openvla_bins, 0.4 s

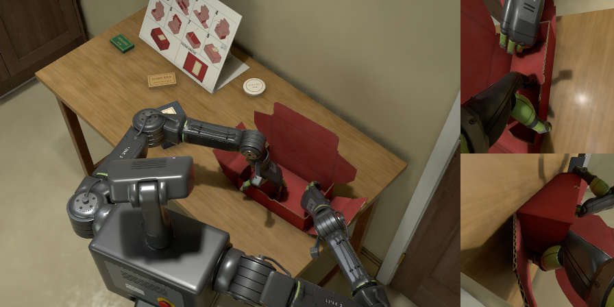R 283 143 1730, 55 -11 83, -79 -41 47, 0, tips 14 39 123, 18 52 125, 7 52 124, -12 74 122, -28 76 109. L 91 117 1739, -35 56 75, -93 -19 -30, 96, tips 14 8 123, 21 -106 124, 4 -106 125, -12 -107 121, -28 -105 102. Base. Camera 1497, -1 -60 -80

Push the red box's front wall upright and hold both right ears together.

128 128 129 128 128 128 0 128 125 130 128 130 129 128 128 128 128 128 128 128 128 128 128 128 128 128 128 128 255 129 129 127 128 128 128 129 129 128 128 128 128 128 128 128 128 128 128
